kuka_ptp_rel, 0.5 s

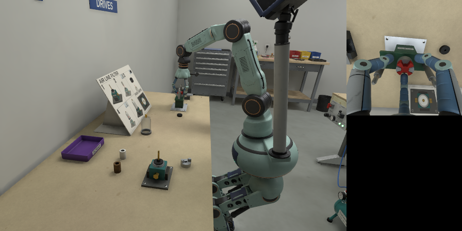R joints 33 8 100 7 63 -100, 375 -232 112, 0 1 -100, 43 90 0, 50, tips 0 -33 147, 28 16 147, -29 17 147. Torso joints 152. Base. Camera 258 1101 497, 11 -92 -38, -99 -14 4

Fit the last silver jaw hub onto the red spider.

PTP_REL {A1 0.49, A2 -2.13, A3 -4.36, A4 -0.27, A5 6.49, A6 0.35}
GRIP(58.5)
SET_thumb({thumb_x 0.0, thumb_y -4.2, thumb_z 0.0})
SET_index({index_x 3.5, index_y 1.9, index_z 0.0})
SET_middle({middle_x -4.6, middle_y 2.2, middle_z 0.0})
